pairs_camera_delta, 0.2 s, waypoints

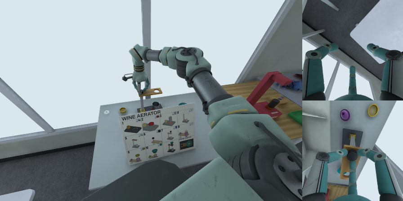R -66 -65 756, 0 72 69, 8 -69 72, 29, tips 0 -23 146, 19 11 146, -19 11 145. L -665 244 342, 0 71 70, -7 70 -71, 81, tips 0 48 146, 42 -24 147, -42 -25 147. Base. Head -29 44. Camera 692, 0 -72 -69

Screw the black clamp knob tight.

R: position x=-1 y=+1 z=+0 rotation rx=-0.1 ry=+19.5 rz=+19.3 grip=-20 thumb thumb_x=+0 thumb_y=+19 thumb_z=-8 index index_x=-22 index_y=-13 index_z=-13 middle middle_x=+22 middle_y=-13 middle_z=-13 | L: grip=+1 thumb thumb_x=+0 thumb_y=+0 thumb_z=+0 index index_x=+0 index_y=+0 index_z=+0 middle middle_x=+0 middle_y=+0 middle_z=+0 | base forward=+0 left=+0 turn_left=+0.0 | head pan=+0.2 tilt=+0.0
